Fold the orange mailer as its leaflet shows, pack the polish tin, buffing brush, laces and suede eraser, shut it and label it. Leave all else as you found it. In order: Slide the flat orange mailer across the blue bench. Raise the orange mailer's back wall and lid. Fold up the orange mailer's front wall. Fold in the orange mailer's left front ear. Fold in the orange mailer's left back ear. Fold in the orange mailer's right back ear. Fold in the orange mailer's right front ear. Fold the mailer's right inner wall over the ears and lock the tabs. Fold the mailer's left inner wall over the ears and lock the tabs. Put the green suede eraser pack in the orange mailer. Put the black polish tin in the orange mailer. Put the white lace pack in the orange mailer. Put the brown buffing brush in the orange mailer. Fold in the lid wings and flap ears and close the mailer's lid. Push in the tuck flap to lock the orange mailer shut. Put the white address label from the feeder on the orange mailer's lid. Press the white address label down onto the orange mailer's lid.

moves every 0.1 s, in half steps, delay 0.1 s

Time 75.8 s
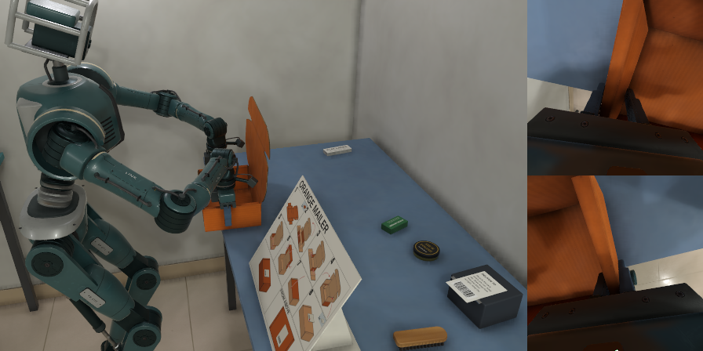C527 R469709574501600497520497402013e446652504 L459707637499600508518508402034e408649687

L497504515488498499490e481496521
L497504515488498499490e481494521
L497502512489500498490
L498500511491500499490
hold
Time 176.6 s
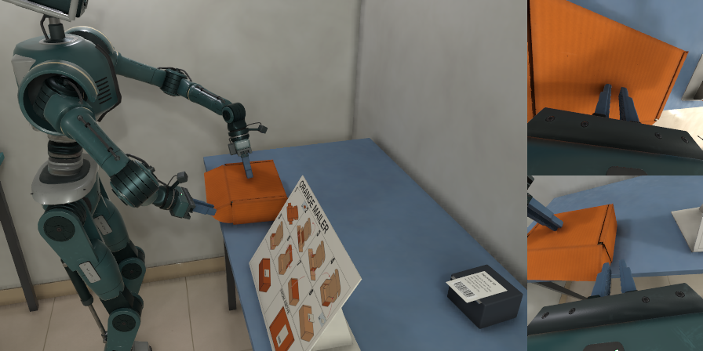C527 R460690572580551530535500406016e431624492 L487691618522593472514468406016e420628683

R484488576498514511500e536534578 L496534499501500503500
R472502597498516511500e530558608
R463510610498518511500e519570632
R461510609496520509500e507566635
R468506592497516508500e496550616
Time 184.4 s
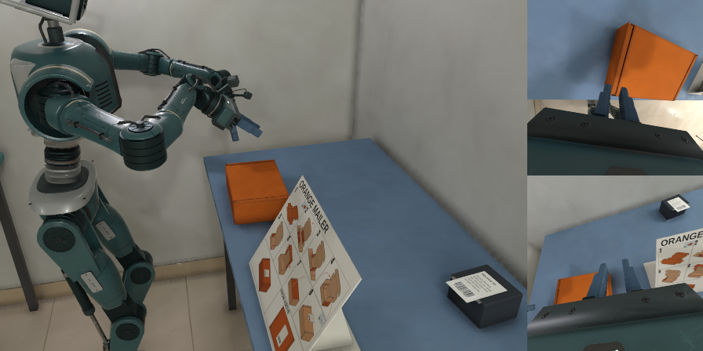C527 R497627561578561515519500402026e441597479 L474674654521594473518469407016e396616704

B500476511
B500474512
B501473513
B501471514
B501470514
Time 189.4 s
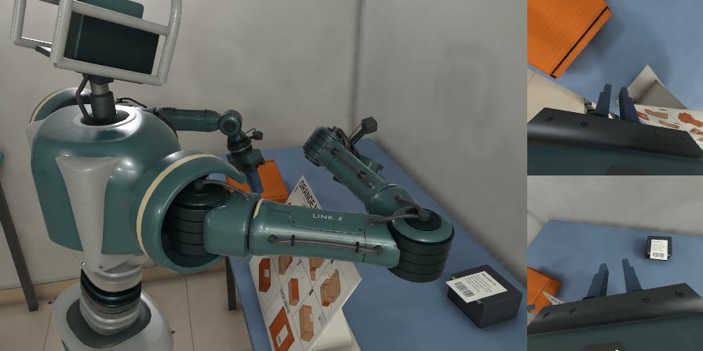C527 R560627492560561552565500424026e553597393 L495674562532594487562469428016e402616567

hold
R522512489496496495500
R546524476493492488500
R572538462488486482500
R589548452484482477500
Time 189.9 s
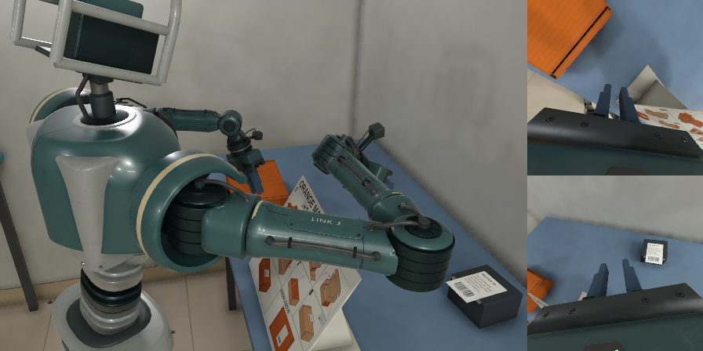C527 R569632488561559552569491428026e551598385 L495674562532594487562469428016e402616567

R596556445480478472500
R596560442478476468500
R590566443477474463500e477504448
R583572443473470458500e481502460
R566570450472468456500
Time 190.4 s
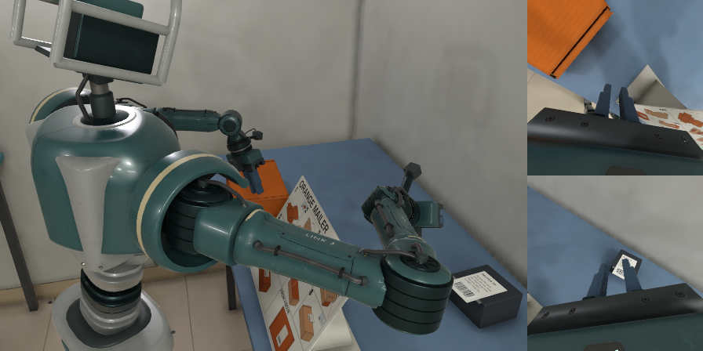C527 R593649472566551555575455452026e545600370 L495674562532594487562469428016e402616567

R551570455467466456500
R534570465467466456500
R523568474468466454500
R512566486470466455500
R508566496470466455500
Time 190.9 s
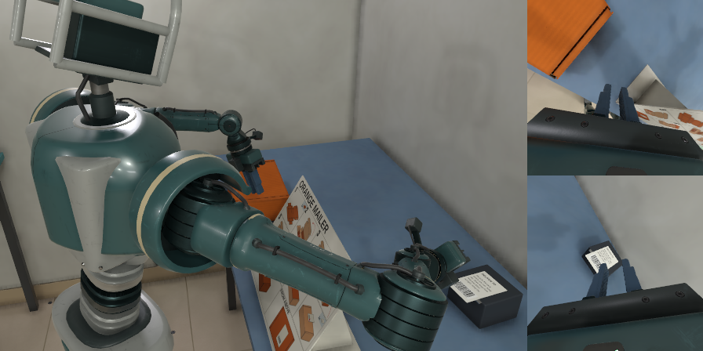C527 R602667464565541563558419493026e543606368 L495674562532594487562469428016e402616567

R508566506470466455500
R508564510471468458500
R509554511476474464500
R508540510482480473500
R503520507490490486500
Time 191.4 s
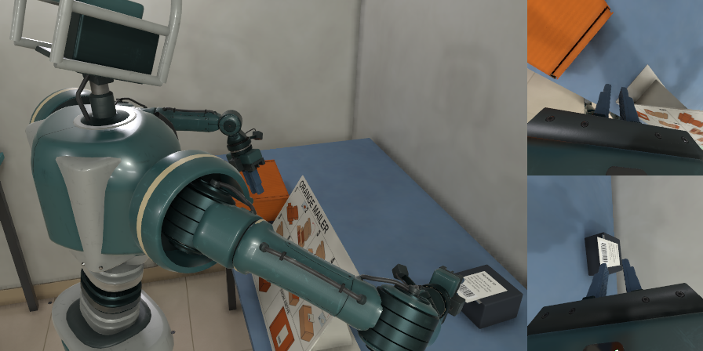C527 R604683466560536571525407525026e543616374 L495674562532594487562469428016e402616567

R501506503
hold
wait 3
R502498501
R502496501
hold
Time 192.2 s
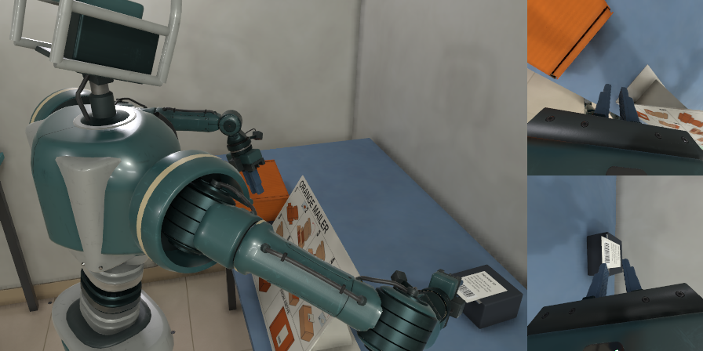C527 R604683466560536571523407527026e544616375 L495674562532594487562469428016e402616567

hold
hold
R509522504507500493500e501522520
R518542510515500486500e497546537
R519552515517500485500e495558550
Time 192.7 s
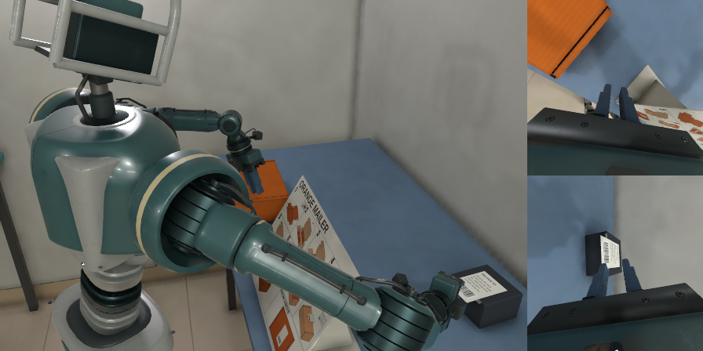C527 R605686467561531573520405524026e544618376 L495674562532594487562469428016e402616567

R519544515516500487500
R520530521511500491500
R522516525505500496500
R524508529504500498500
R522506527
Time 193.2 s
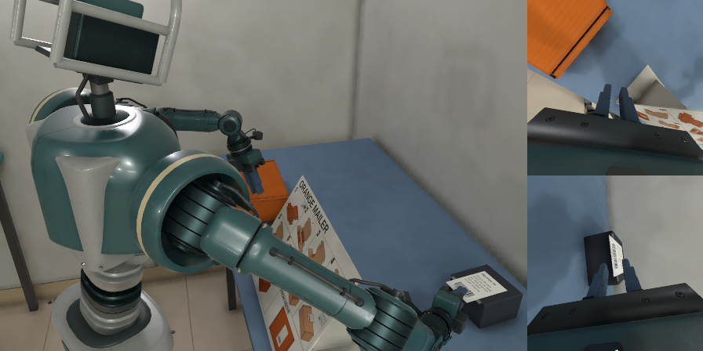C527 R611694473563518576511402514026e543630389 L495674562532594487562469428016e402616567

R515504517
hold
R500500500
R500500500500500500474
hold
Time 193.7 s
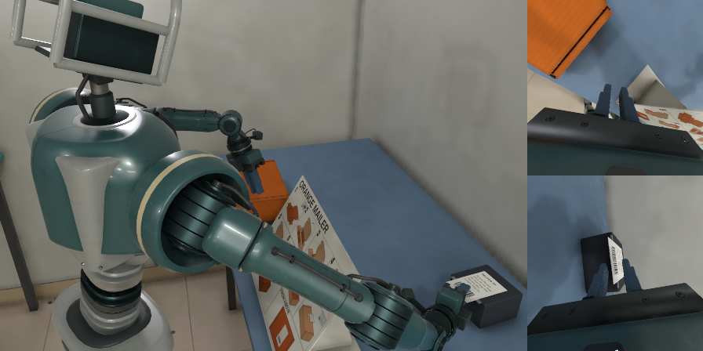C527 R613695476563517576511401513026e543632394 L495674562532594487562469428016e402616567

hold
hold
hold
hold
hold
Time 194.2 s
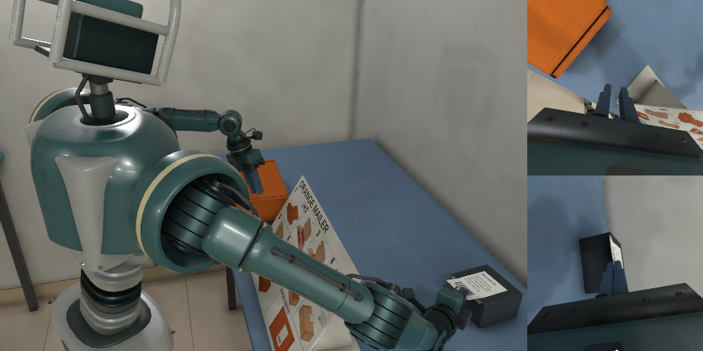C527 R613694476563516576511401512000e543632395 L495674562532594487562469428016e402616567

hold
R489490498
R482476495
R480458491
R480448491
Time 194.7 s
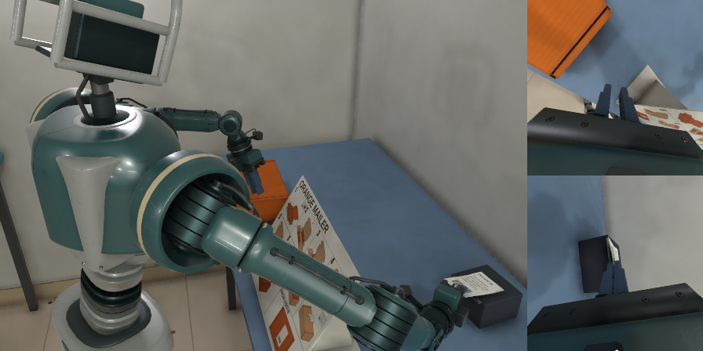C527 R610690475563517576511401513000e543629388 L495674562532594487562469428016e402616567

R480430494
R481418496
R480412508
R481412521e507456476
R480402537e511454488
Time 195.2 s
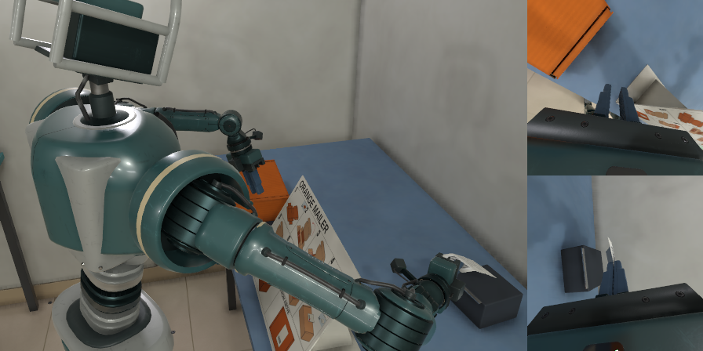C527 R606671475563517575511401513000e544620378 L495674562532594487562469428016e402616567

R477392547e513452495
R473390554e515452503
R470388555
R463394554500498500500
R456400557
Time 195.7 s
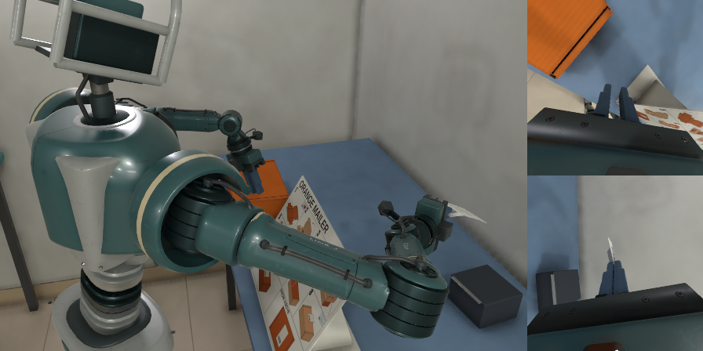C527 R599642488563517575511401513000e547607377 L495674562532594487562469428016e402616567

R447408560
R440416559
R452430545
R470446530e509472526
R487468515
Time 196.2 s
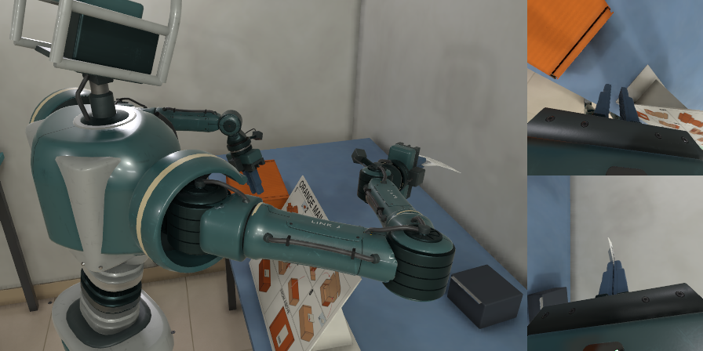C527 R586620502563517576511401513000e551599385 L495674562532594487562469428016e402616567

hold
hold
hold
hold
hold
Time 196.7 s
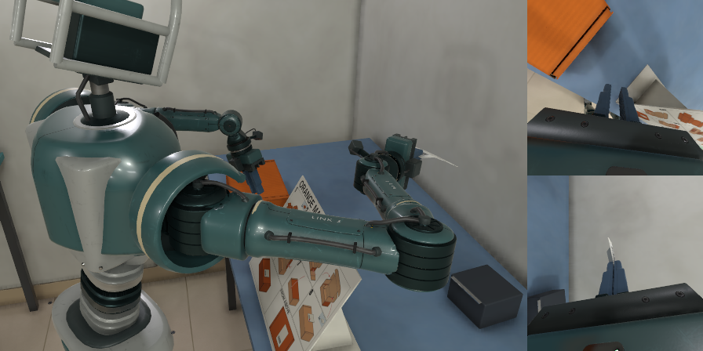C527 R585617503563517576511401513000e552596387 L495674562532594487562469428016e402616567

R500502500
hold
hold
R500500500
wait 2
B500501500
B501504499
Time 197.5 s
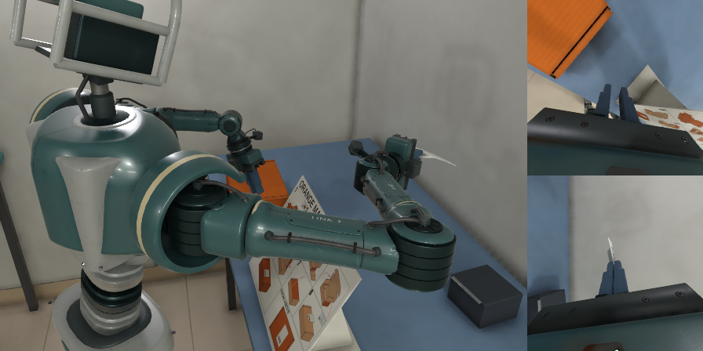C527 R585618503563517576511401513000e552597387 L495674562532594487562469428016e402616567

B501508497
B501511496
B502514496
B503517495
B503520494
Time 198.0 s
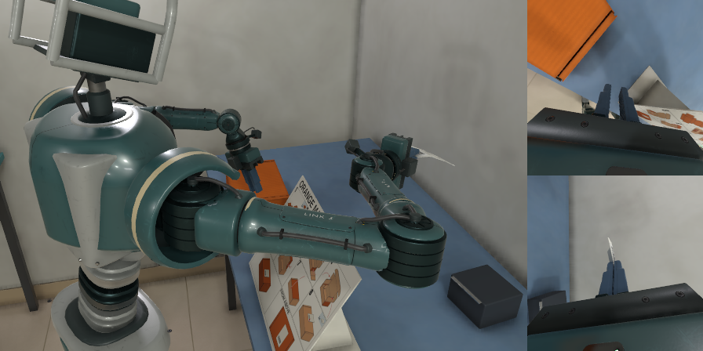C527 R584618505564517575511401513000e549597389 L493674565532594487561469427016e401616571

B503523493
B503526492
B504527491
B504529491
B504532490
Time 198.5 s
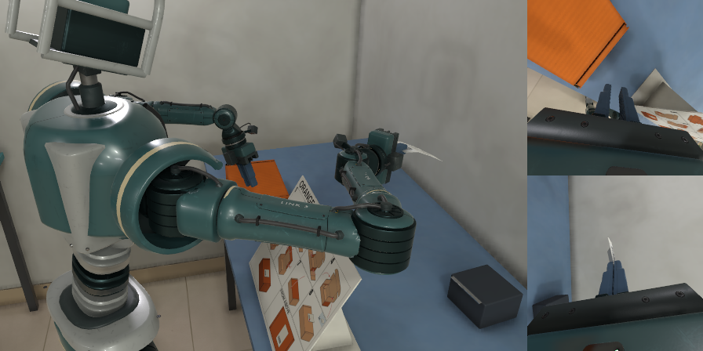C527 R578618512566517573511401513000e538597398 L490674575532594486559469425016e397616585

B505534490
B505536489
B505537489
B505537488
B506539488
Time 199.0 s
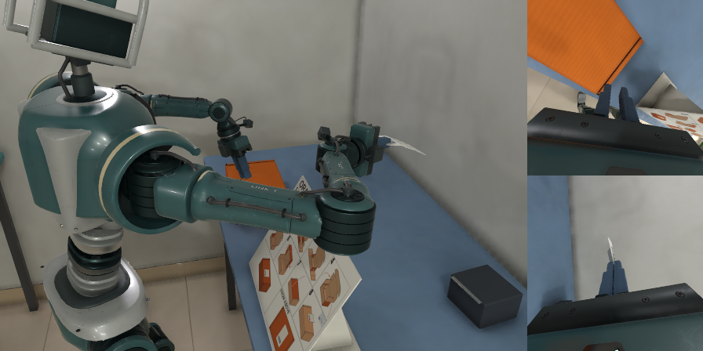C527 R570618522569517571512401512000e526597410 L485674589531594484556469423016e392616602

B506540487
B506541487
B506540488
B506540488
B505539488
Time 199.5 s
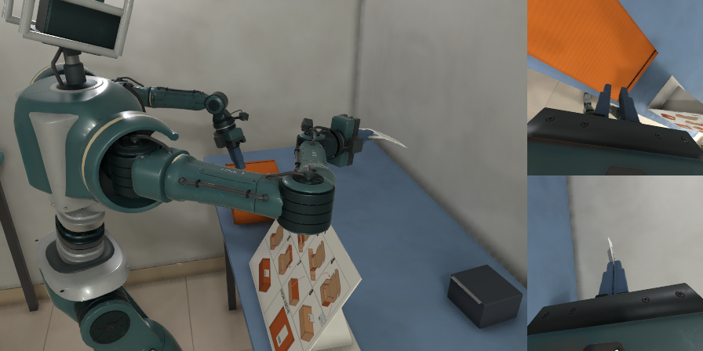C527 R562618534572517567512401512000e513597424 L480674604530594483552469421016e388616622

B505539488
B506539488
B506537488
B505535489
B504534489
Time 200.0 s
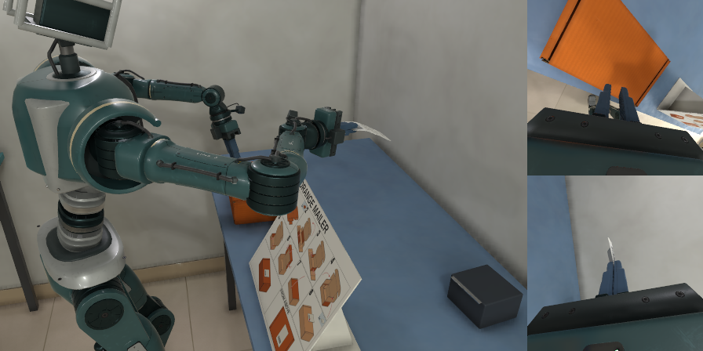C527 R556618545575517564513401511000e503597435 L476674618530594482549469419016e386616638

B504533490
B504531491
B505529491
B504526491
B503523493
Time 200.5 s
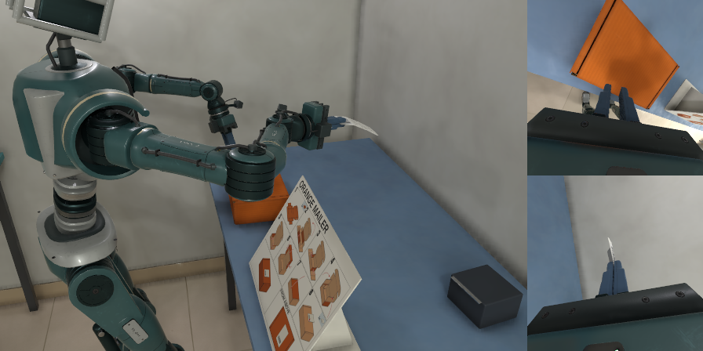C527 R550618555577517561513401511000e492597449 L473674632529594481546469417016e384616656

B503521494
B503518494
B502515495
B501512496
B501509497
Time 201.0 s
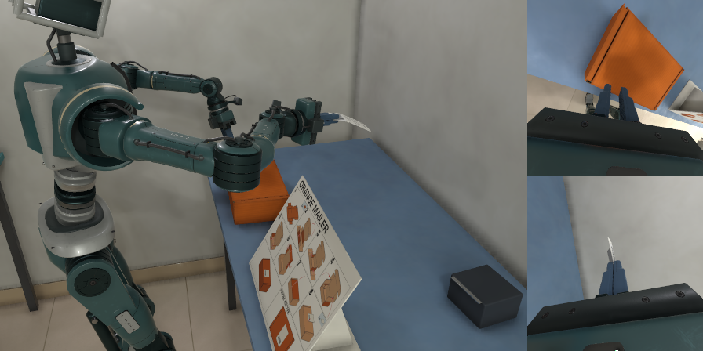C527 R547618561579517559513401510000e487597455 L472674639528594480544469416016e383616665

B501506498
hold
hold
hold
R479510510 L517500500502504501484
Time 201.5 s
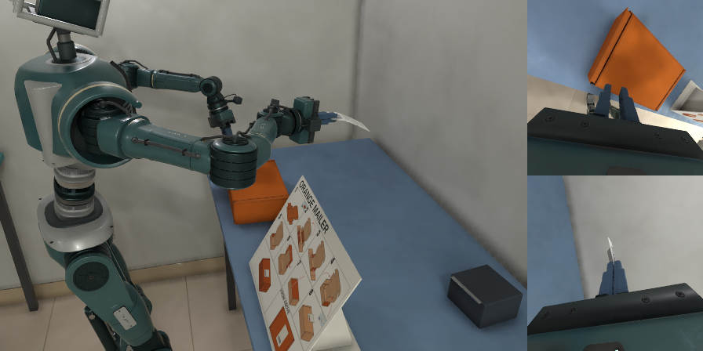C527 R546618562579517559513401510000e486597456 L472674640528594480543469416016e383616666

R454524524 L539502500503508502500
R428538541501500503500 L567506495504514505500
R412548551501500506500 L583508489506522509500
R404558558501498506500e520534560 L588508481509530511500
R408566560501498506500e519538571 L585510476512536511500
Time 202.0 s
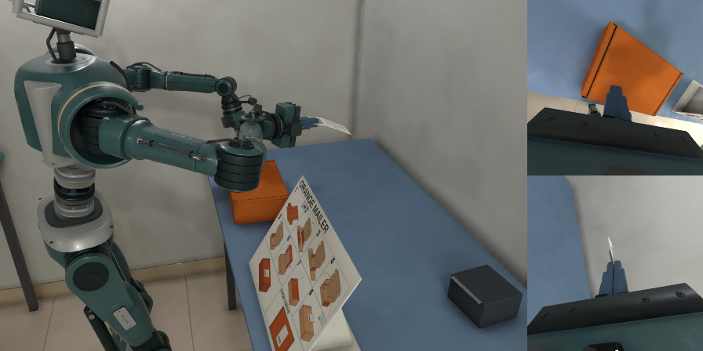C527 R529626571578518560516402510000e490603466 L487675639521596480533474409000e404616657

R417574562501498506500 L566508478510532510500
R425582563500498507500 L546506486507522507500
R433588563500498507500 L523504494505510503500
R436592565501498506500
R435592562501498506500e481564581
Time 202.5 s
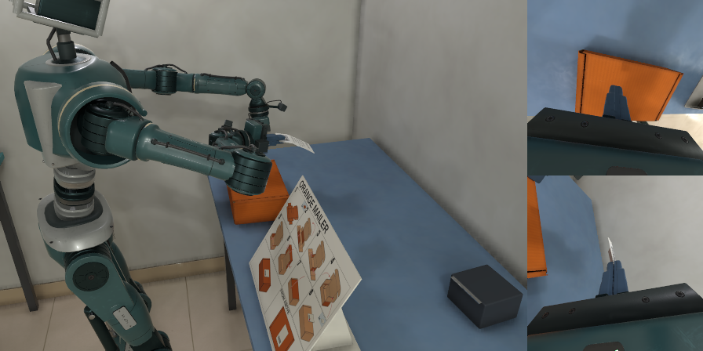C527 R509647588576522561521403509000e491619487 L500677634510598483515482403000e419614645

R432594565e474562584
R433588563501500503500e465562583
R432584560499500504500e457562577
R442568550e459548559
R459548532501498503500e470532540
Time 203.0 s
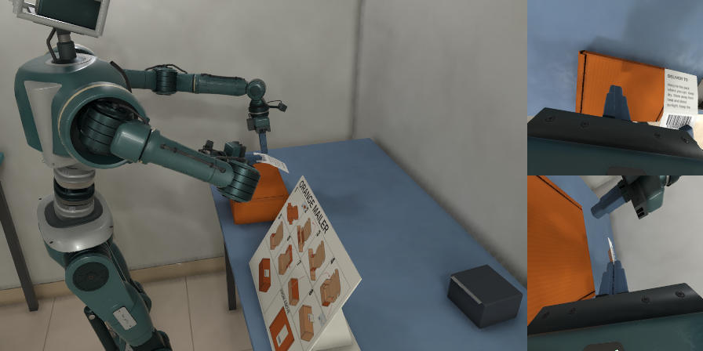C527 R491670605575524562525403508000e482635508 L499677634511598484515482403000e419614645

R479526517
hold
R500500500500500500500 L502498501
hold
hold
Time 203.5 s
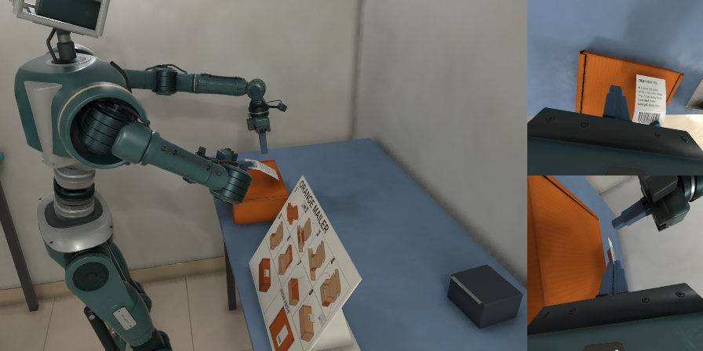C527 R487675608574524562525404508000e480637510 L500677635511598484515482403000e419615645

R497518501
R494532498 L501502496
R491538496 L503508478
R489534498 L507516458
R487530498 L508522442
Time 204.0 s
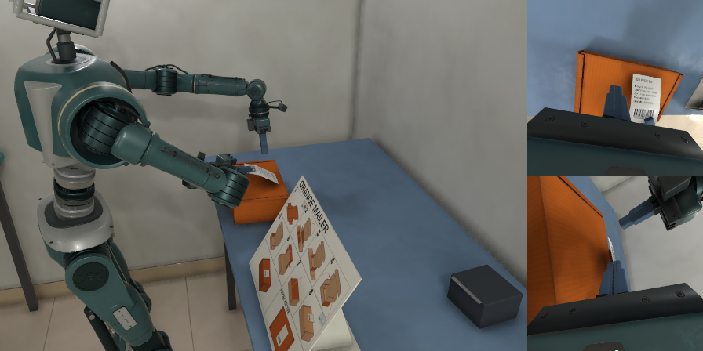C527 R486681607574524562525404508000e477641511 L500678632511598484515482403000e420616644

R485524497 L509524438
R485522497 L510524436
R485520497 L510524444e517508475
R485520497 L506526456
R487518498 L505526472
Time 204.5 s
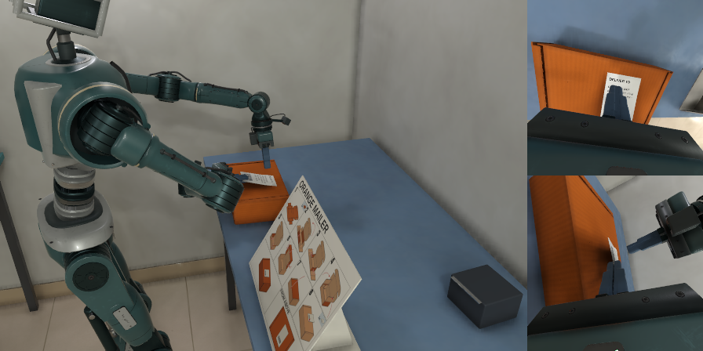C527 R482687607574524563525404508000e474644511 L502684617511598484515482403000e423619639

R493510500 L502530487
L503530492
L501532496
R500500500500500500513 L499528497
L499516497
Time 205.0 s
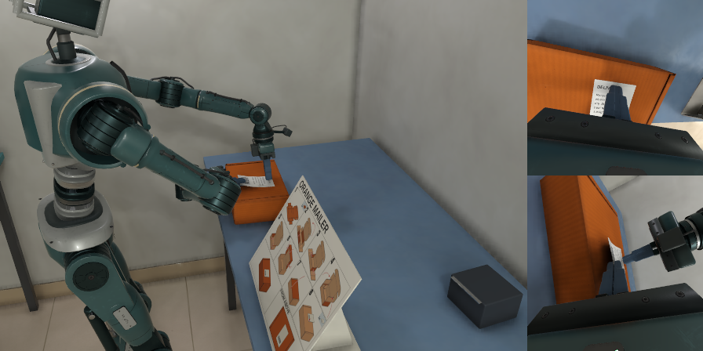C527 R480689607574524563525403508000e473645512 L503692613511598484515482403000e424622634

hold
hold
hold
hold
R492498494e504496501
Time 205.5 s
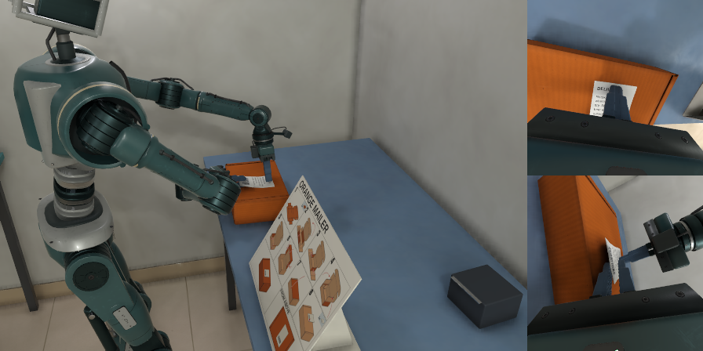C527 R480688607574524562524403508013e473645512 L503692613511598484515482403000e424622634

R483494486
R470490477 L501512498
R463490472497500501500
R457494485496500499500
R456500501492500497500
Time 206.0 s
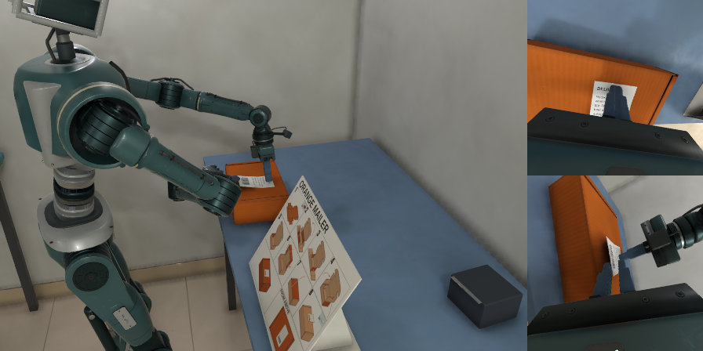C527 R473686602574525562525404509013e472646510 L503692613511598484515482403000e425622634

R450502517491500496500
R448506523489500495500e471512543
R460512519489502498500e472508537
R482520512492506502500
R495538507490514510500
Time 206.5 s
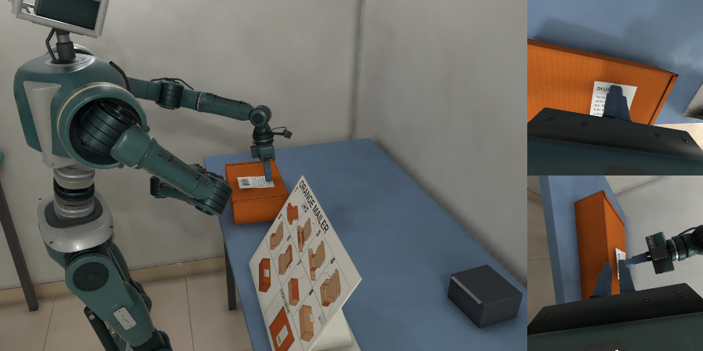C527 R462687606575527560522404516013e467649517 L503692613511598484515482403000e425622634

R501554503489520516500
R506552502489520516500
R512540501494514513500
R519526504497508508500
R527516504498504503500 L498512499
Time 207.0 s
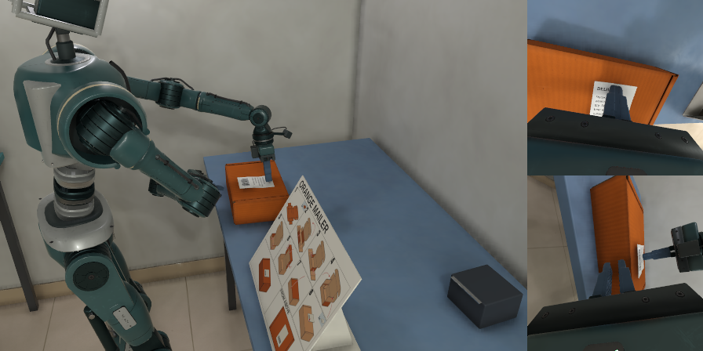C527 R463699607579541545536409520013e458653521 L503692613511598484515482403000e425622634

R518508502 L483512496
L468512493
R502500501 L454512490
L445514492
L442514492
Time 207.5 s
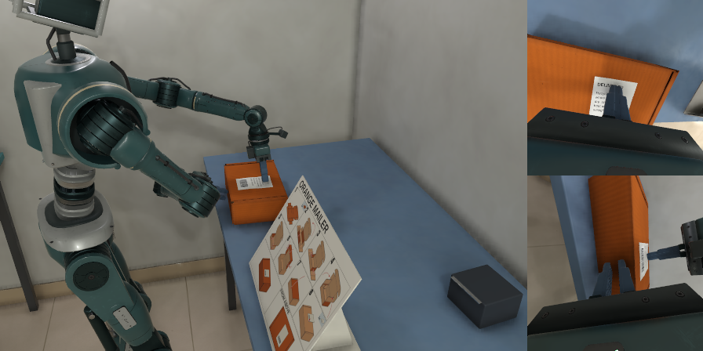C527 R465700607579542544537409520013e459653521 L497692611513598484515482403000e418624641

L442514492e465504534
L441514491
L441514491
L445514492
L450510492501500506540
